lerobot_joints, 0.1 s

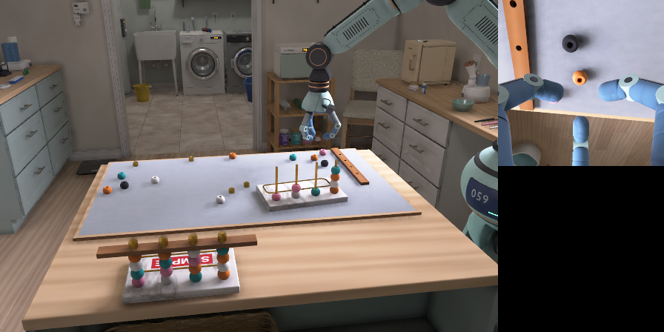R joints 41 38 88 4 52 -2, 423 -369 86, 0 0 -100, 75 -66 0, 40, tips 0 -28 132, 24 14 132, -24 14 132. Torso joints 317. Base. Camera 1140 684 516, -39 -84 -38, -91 43 -1
{"j1.pos": 41.1, "j2.pos": 37.5, "j3.pos": 87.7, "j4.pos": 4.0, "j5.pos": 51.5, "j6.pos": -2.4, "grip.pos": 28, "thumb_x.pos": 0.0, "thumb_y.pos": -27.6, "thumb_z.pos": 132.1, "index_x.pos": 24.4, "index_y.pos": 13.8, "index_z.pos": 132.4, "middle_x.pos": -24.3, "middle_y.pos": 14.1, "middle_z.pos": 132.4, "t1.pos": 316.9, "forward.pos": 0.0, "left.pos": 0.0, "turn_left.pos": 0.0}

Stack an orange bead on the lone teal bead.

{"j1.pos": 41.6, "j2.pos": 40.5, "j3.pos": 88.2, "j4.pos": 3.9, "j5.pos": 47.7, "j6.pos": -3.0, "grip.pos": 28, "thumb_x.pos": 0.0, "thumb_y.pos": -27.6, "thumb_z.pos": 132.1, "index_x.pos": 24.5, "index_y.pos": 13.9, "index_z.pos": 132.3, "middle_x.pos": -24.4, "middle_y.pos": 14.2, "middle_z.pos": 132.3, "t1.pos": 316.9, "forward.pos": 0.0, "left.pos": 0.2, "turn_left.pos": 0.0}
